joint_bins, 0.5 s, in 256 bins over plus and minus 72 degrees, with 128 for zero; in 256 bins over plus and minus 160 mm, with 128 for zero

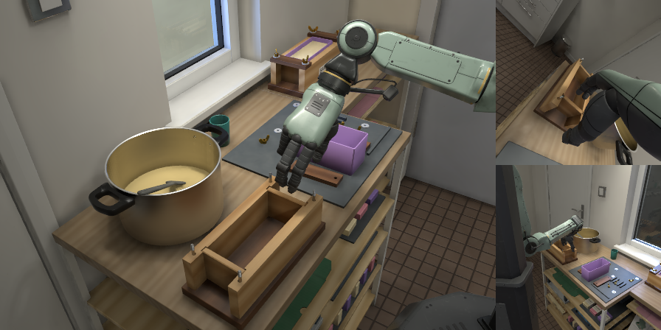R joints 40 1 100 36 -83 -81, 499 -187 146, 16 -14 -98, 77 63 3, 93, tips 19 0 149, 31 112 150, 8 112 150, -14 48 79. Torso joints 802. Base. Camera 757 498 703, -17 -78 -60, -97 24 -4

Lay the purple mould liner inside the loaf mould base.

156 140 114 133 103 110 206 128 128 128 128 128 128 128 128 128 128 128 128 128 128 128 128
